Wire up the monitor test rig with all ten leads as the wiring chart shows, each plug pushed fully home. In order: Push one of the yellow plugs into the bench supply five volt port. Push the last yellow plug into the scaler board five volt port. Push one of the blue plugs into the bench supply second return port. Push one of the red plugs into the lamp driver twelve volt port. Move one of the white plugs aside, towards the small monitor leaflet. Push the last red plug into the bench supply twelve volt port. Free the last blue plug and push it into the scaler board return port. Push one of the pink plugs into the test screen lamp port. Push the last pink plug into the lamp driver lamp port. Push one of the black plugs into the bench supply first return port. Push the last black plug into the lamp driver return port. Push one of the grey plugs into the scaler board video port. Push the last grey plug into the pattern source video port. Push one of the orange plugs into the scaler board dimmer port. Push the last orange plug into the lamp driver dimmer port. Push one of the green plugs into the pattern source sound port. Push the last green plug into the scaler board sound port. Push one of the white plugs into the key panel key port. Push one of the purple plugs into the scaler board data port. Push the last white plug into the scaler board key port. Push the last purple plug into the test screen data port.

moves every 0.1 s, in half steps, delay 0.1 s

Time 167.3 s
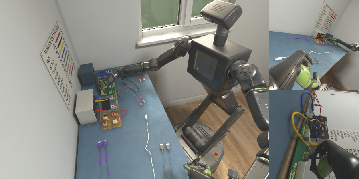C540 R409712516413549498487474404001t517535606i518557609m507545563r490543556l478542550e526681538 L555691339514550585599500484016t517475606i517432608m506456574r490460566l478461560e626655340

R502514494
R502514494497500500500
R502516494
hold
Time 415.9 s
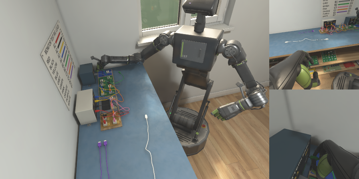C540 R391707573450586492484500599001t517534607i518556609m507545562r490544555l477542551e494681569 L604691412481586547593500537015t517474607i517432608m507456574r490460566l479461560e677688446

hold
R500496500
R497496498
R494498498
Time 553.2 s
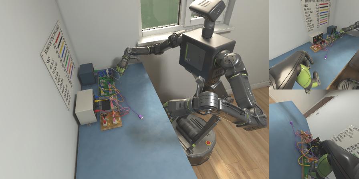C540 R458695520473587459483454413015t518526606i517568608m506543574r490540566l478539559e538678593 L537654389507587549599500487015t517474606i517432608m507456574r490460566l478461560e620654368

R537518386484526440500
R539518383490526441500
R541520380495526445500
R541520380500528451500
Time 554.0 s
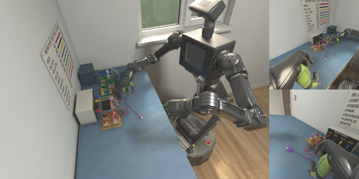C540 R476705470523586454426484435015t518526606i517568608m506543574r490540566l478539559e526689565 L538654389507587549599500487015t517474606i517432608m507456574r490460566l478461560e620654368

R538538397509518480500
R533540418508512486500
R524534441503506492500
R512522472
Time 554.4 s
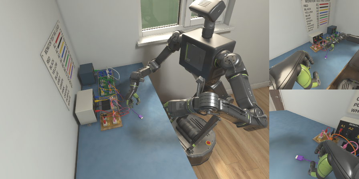C540 R484713449530585456418499442015t518526606i517568608m506543574r490540566l478539559e527694547 L538654389507587549599500487015t517474606i517432608m507456574r490460566l478461560e620654368

R505506493500502500500
hold
R500498503
R503500500
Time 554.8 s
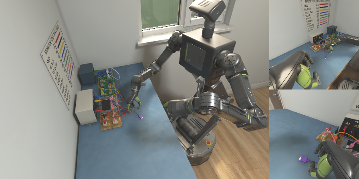C540 R484715447530585456417500444015t518526606i517568608m506543574r490540566l478539559e528694546 L538654389507587549599500487015t517474606i517432608m507456574r490460566l478461560e620654368

R516504484502498501500
R528512471503496502500
R531524466503494502500
R527534472503494502500
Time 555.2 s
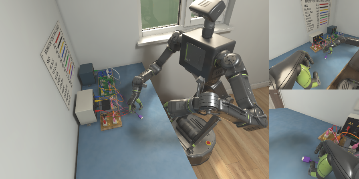C540 R487717443530586458418500442015t518526606i517568608m506543574r490540566l478539559e529695544 L538654389507587549599500487015t517474606i517432608m507456574r490460566l478461560e620654368

R515532486
R505522496
R502512501
R500506503
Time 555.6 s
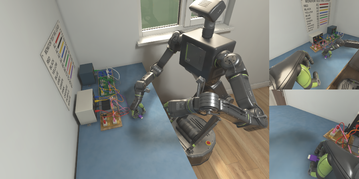C540 R491724439530587460420500440015t518526606i517568608m506543574r490540566l478539559e531697540 L538654389507587549599500487015t517474606i517432608m507456574r490460566l478461560e620654368

hold
R500500503
hold
hold
hold
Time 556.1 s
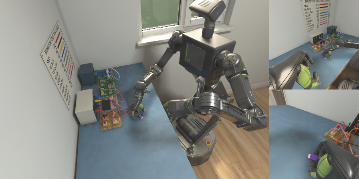C540 R491725439530586460420500440015t518526606i517568608m506543574r490540566l478539559e531697541 L538654389507587549599500487015t517474606i517432608m507456574r490460566l478461560e620654368

hold
R502498504
R501498506
hold
R500498503
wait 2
R502500501
R502506501
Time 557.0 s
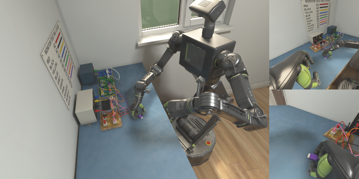C540 R491725440530586460420500440015t518526606i517568608m506543574r490540566l478539559e531697541 L538654389507587549599500487015t517474606i517432608m507456574r490460566l478461560e620654368

R500510503
R500498503
Rt499500501
hold
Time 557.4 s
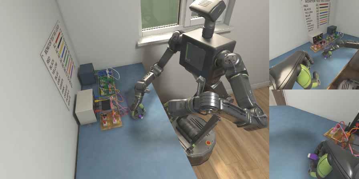C540 R491725440530586460420500440015t518526606i517568607m506543574r490540566l478539559e531697541 L538654389507587549599500487015t517474606i517432608m507456574r490460566l478461560e620654368

R502498501
hold
hold
Rt500505500i500495500
hold
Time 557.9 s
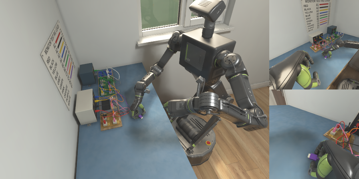C540 R491725440530586460420500440014t517526607i517567608m506543574r490540566l478539559e531697541 L538654389507587549599500487015t517474606i517432608m507456574r490460566l478461560e620654368

Ri500495500
Ri501495500
Rt500502500i501495500
Rt500500499i500498499r500500499
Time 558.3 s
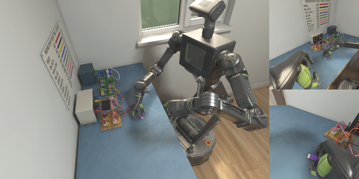C540 R491725440530586460420500440008t518530607i518562608m506543574r490540566l478539559e531697541 L538654389507587549599500487015t517474606i517432608m507456574r490460566l478461560e620654368

Rt500504497i501495497m500500497r500500497l500501498
Rt500508496i501493495l501500497
Rt500504498i500496498m500500497r500500497l501501497
Rt500502499i501497498m500500497r500500497l501501497
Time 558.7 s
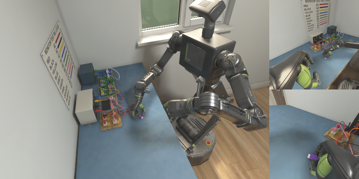C540 R491725439530586460420500440007t518531606i518562607m507543571r490540564l479539557e531697541 L538654389507587549599500487015t517474606i517432608m507456574r490460566l478461560e620654368

Rt500501499m500500497r500500497
Rm500500497r500500497l500500498
Rm500500497r500501497l500500498
Rt500503499i500494499m500500497l500500498
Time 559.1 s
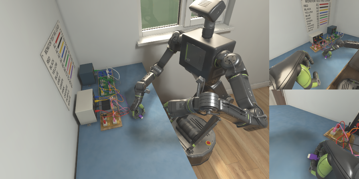C540 R491725440530586460420500440007t518531606i519562607m507543567r490540560l479540554e531697541 L538654389507587549599500487015t517474606i517432608m507456574r490460566l478461560e620654368

hold
Rm500500497r500501498l500501498
hold
hold
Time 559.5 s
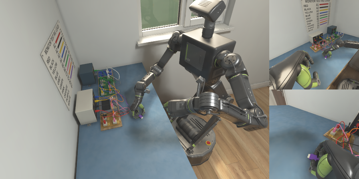C540 R491725439530586460420500440007t518531606i518561608m507544564r490541557l478541552e531697541 L538654389507587549599500487015t517474606i517432608m507456574r490460566l478461560e620654368

R500470503500498503500t500505498i501493497m500501499r500501499
R500442507499494504500t500508496i502490495m500501500
R491422530500486510500t501511495i503488493m500501500r499502499
R482420561503478517500t501511494
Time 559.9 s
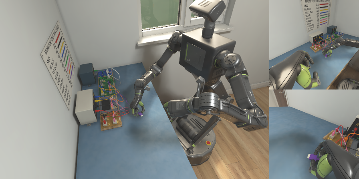C540 R490715442529588462423497436007t518531607i519561608m507544563r490542556l478541551e528695543 L538654389507587549599500487015t517474606i517432608m507456574r490460566l478461560e620654368

R474434589503468524500t501513493i502485491
R469454606502462531500t501516492i502483490
R463466611504460540500t501518490i503481488
R459472606508458545500t502520488i505480486
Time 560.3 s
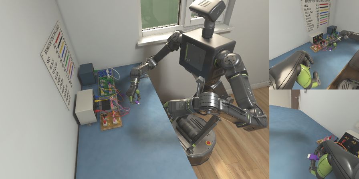C540 R484705460519593469440486421007t518531607i518561608m507545563r489543556l478541551e522688557 L538654389507587549599500487015t517474606i517432608m507456574r490460566l478461560e620654368

R451478590509458550500t502522487i505478485l500501500
R444482573509462553500t502521488i504479486m500500499
R436486555511466554500t501517491i504483489
R431490542511468557500t500513493i503486492m500501499r500500499l500500499
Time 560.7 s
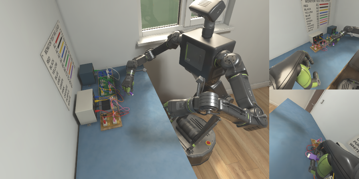C540 R472701478490597477473476407007t519531607i518561608m507545563r489543556l478542551e520678574 L538654389507587549599500487015t517474606i517432608m507456574r490460566l478461560e620654368

R428494532513470558500t499511494i502488493
R427496524514474559500t499514493i503486492
R422500521516478560500t500513493
R417508520518480562500i503485491
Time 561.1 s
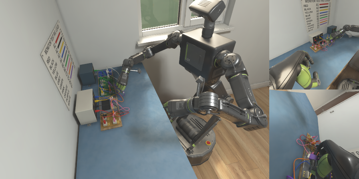C540 R455700485454587481503481402008t518531607i518561608m507546562r490543555l477542550e518673577 L538654389507587549599500487015t517474606i517432608m507456574r490460566l478461560e620654368

R414526515518482557500t501516491i503483489
R418544508517484549500t500513493i502485491
R438554500511490533500t501516492i504483490
R462550498506496516500t501518490i504481488l501500501
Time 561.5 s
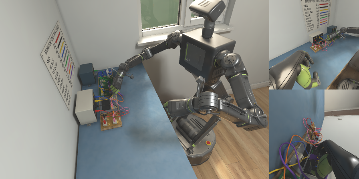C540 R435706488426566484520498402008t519531607i518561608m507546562r490543555l477542550e516673574 L538654389507587549599500487015t517474606i517432608m507456574r490460566l478461560e620654368

R485530497t501520488i505480486
R498508499t501522486i505478484r500500501
R502500501t500519489i504481487
Rt500514493i503485491m500500499r500501499l500500499
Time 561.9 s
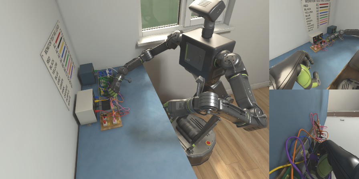C540 R432711487424563484521500402008t519531607i518561608m507546562r490543556l478542551e515675570 L538654389507587549599500487015t517474606i517432608m507456574r490460566l478461560e620654368

Rt499510495i502488493
R502498501499500502500
R503498502495500507500m500500501
R505496503492500511500
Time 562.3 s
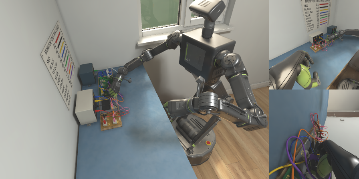C540 R432712487423561483521499402008t518531607i518561608m507546561r490544555l478542550e516676570 L538654389507587549599500487015t517474606i517432608m507456574r490460566l478461560e620654368

R507498505490502517500
R505498503489502519500
R505500503490500517500t500511494r500499501l501500501
R502498504492500514500t500510495
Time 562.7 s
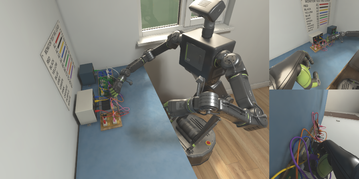C540 R432711487416551480520495402008t518531607i518561608m507546562r490544555l478542550e519678573 L538654389507587549599500487015t517474606i517432608m507456574r490460566l478461560e620654368

hold
hold
R503496500499500502500
hold
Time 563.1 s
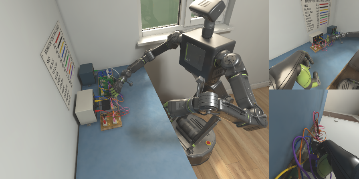C540 R432711488414547479520494402008t518531607i518561608m507546562r490543556l478542551e520678574 L538654389507587549599500487015t517474606i517432608m507456574r490460566l478461560e620654368

R502498501
hold
hold
R502500501
R503504500
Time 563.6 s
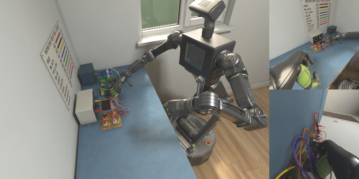C540 R432711487414546479520493402008t518531607i518561608m507546562r490543556l478542551e520679574 L538654389507587549599500487015t517474606i517432608m507456574r490460566l478461560e620654368

R503504500
R504504501
R504506501t501511494
R503508500t501513494i503486493
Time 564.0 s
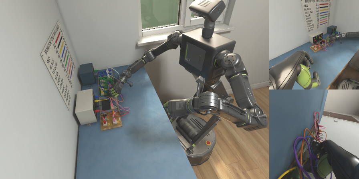C540 R432712487414546479520493402008t517531607i518561608m507546562r490543556l478542551e520679574 L538654389507587549599500487015t517474606i517432608m507456574r490460566l478461560e620654368

Rt502515492i503484491
Rt502517491i503482489
R503506502501500498500t503519490i501480488
Rt504521488i500479486
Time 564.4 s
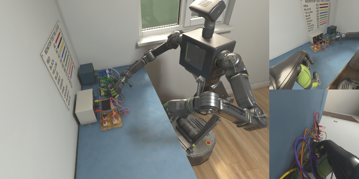C540 R432712487414546479520493402007t516532606i522561609m507546562r490543556l478542551e520679573 L538654389507587549599500487015t517474606i517432608m507456574r490460566l478461560e620654368

Rt505523487i503476484
Rt505523486i504476483
hold
R502500501496500499500
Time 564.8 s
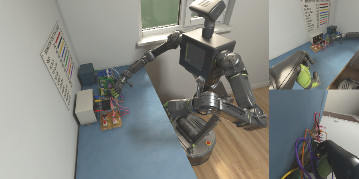C540 R433713487414546479520493402007t515532607i518562609m507546562r490543556l478542551e520679573 L538654389507587549599500487015t517474606i517432608m507456574r490460566l478461560e620654368

R502500501492500497500
R500500503491500499500
R500502503491500499500
R503504502
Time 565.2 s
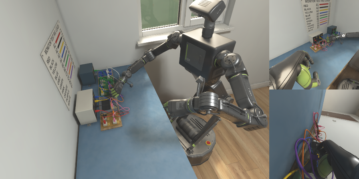C540 R432713487414546477520489403007t515532607i519562609m507546562r490543556l478542551e520678574 L538654389507587549599500487015t517474606i517432608m507456574r490460566l478461560e620654368

R503508502
hold
hold
R500504503
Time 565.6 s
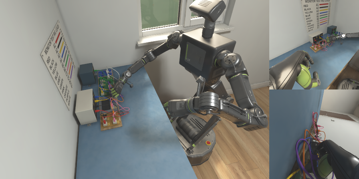C540 R433713487414546476520487403007t514532606i518562609m507546562r490543556l478542551e521679574 L538654389507587549599500487015t517474606i517432608m507456574r490460566l478461560e620654368

R502500501
hold
R501500498
R503504500
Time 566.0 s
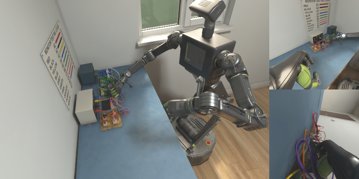C540 R433713487414546476520487403007t514532606i519562609m507546562r490543556l478542551e520679574 L538654389507587549599500487015t517474606i517432608m507456574r490460566l478461560e620654368

R503506500
hold
hold
R502506501
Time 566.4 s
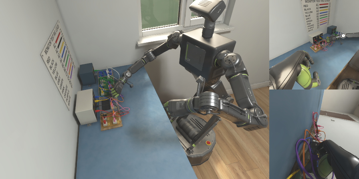C540 R433713487414546476520487403007t514532606i519562609m507546562r490543556l478542551e520679574 L538654389507587549599500487015t517474606i517432608m507456574r490460566l478461560e620654368

hold
hold
R502500501
R502492501
